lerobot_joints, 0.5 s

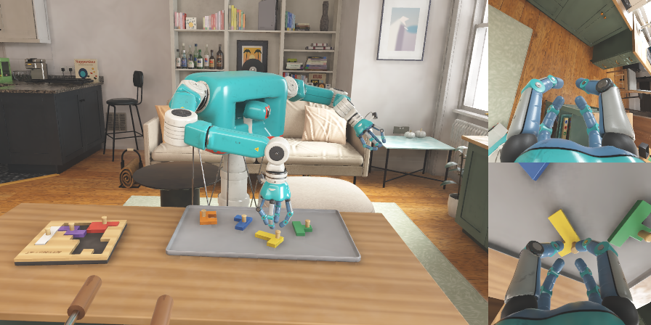R joints 64 58 -65 82 81 -82 10, 548 -353 66, 0 -1 -100, 89 45 0, 29, tips 0 -21 123, 21 0 123, 0 21 123, -21 0 123. L joints 27 78 -32 133 -151 74 84, 498 372 177, 74 16 -65, 60 27 75, 30, tips 0 22 123, 22 0 123, 0 -21 123, -21 0 123. Torso joints 413. Base. Camera 1205 -1142 533, -68 68 -27, 71 71 2
{"right_j1.pos": 64.2, "right_j2.pos": 58.0, "right_j3.pos": -65.2, "right_j4.pos": 81.9, "right_j5.pos": 81.0, "right_j6.pos": -81.9, "right_j7.pos": 9.6, "right_grip.pos": 23, "right_thumb_x.pos": 0.0, "right_thumb_y.pos": -21.1, "right_thumb_z.pos": 123.0, "right_index_x.pos": 21.0, "right_index_y.pos": 0.0, "right_index_z.pos": 122.9, "right_middle_x.pos": 0.0, "right_middle_y.pos": 21.2, "right_middle_z.pos": 123.1, "right_ring_x.pos": -21.1, "right_ring_y.pos": 0.0, "right_ring_z.pos": 122.8, "left_j1.pos": 27.1, "left_j2.pos": 77.6, "left_j3.pos": -32.3, "left_j4.pos": 133.2, "left_j5.pos": -151.1, "left_j6.pos": 73.8, "left_j7.pos": 84.0, "left_grip.pos": 23, "left_thumb_x.pos": 0.0, "left_thumb_y.pos": 21.7, "left_thumb_z.pos": 123.1, "left_index_x.pos": 21.6, "left_index_y.pos": 0.0, "left_index_z.pos": 123.2, "left_middle_x.pos": 0.0, "left_middle_y.pos": -21.3, "left_middle_z.pos": 122.6, "left_ring_x.pos": -21.3, "left_ring_y.pos": 0.0, "left_ring_z.pos": 123.0, "t1.pos": 412.7, "forward.pos": 0.0, "left.pos": 0.0, "turn_left.pos": 0.0}

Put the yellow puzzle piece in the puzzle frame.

{"right_j1.pos": 65.1, "right_j2.pos": 55.6, "right_j3.pos": -65.5, "right_j4.pos": 79.1, "right_j5.pos": 80.7, "right_j6.pos": -82.1, "right_j7.pos": 7.7, "right_grip.pos": 23, "right_thumb_x.pos": 0.0, "right_thumb_y.pos": -21.2, "right_thumb_z.pos": 123.1, "right_index_x.pos": 20.5, "right_index_y.pos": 0.0, "right_index_z.pos": 123.1, "right_middle_x.pos": 0.0, "right_middle_y.pos": 20.8, "right_middle_z.pos": 123.3, "right_ring_x.pos": -20.3, "right_ring_y.pos": 0.0, "right_ring_z.pos": 122.9, "left_j1.pos": 27.1, "left_j2.pos": 77.6, "left_j3.pos": -32.3, "left_j4.pos": 133.2, "left_j5.pos": -151.1, "left_j6.pos": 73.8, "left_j7.pos": 83.9, "left_grip.pos": 23, "left_thumb_x.pos": 0.0, "left_thumb_y.pos": 21.7, "left_thumb_z.pos": 123.1, "left_index_x.pos": 21.7, "left_index_y.pos": 0.0, "left_index_z.pos": 123.2, "left_middle_x.pos": 0.0, "left_middle_y.pos": -21.4, "left_middle_z.pos": 122.6, "left_ring_x.pos": -21.1, "left_ring_y.pos": 0.0, "left_ring_z.pos": 122.9, "t1.pos": 412.8, "forward.pos": 0.2, "left.pos": 0.0, "turn_left.pos": 0.0}
